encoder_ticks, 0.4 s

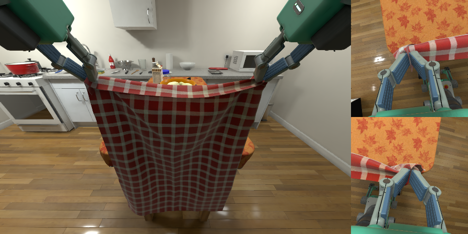R joints 151 41 81 123 -70 -86 80, 376 -177 1204, 59 0 -81, 1 -100 0, 3. L joints 151 41 82 123 -71 -87 80, 375 177 1204, 60 0 -80, 0 -100 0, 3. Torso joints 229. Base. Head 0 32. Camera 131 0 1255, 85 0 -52, 0 -100 0
3768,2512,2968,3445,1246,1068,2953,3,3761,2514,2979,3449,1240,1062,2963,3,229,0,0,2048,2049,2407

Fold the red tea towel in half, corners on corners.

3691,2508,2906,3440,1082,1146,2962,0,3681,2508,2920,3443,1075,1137,2970,0,229,0,0,2048,2050,2407
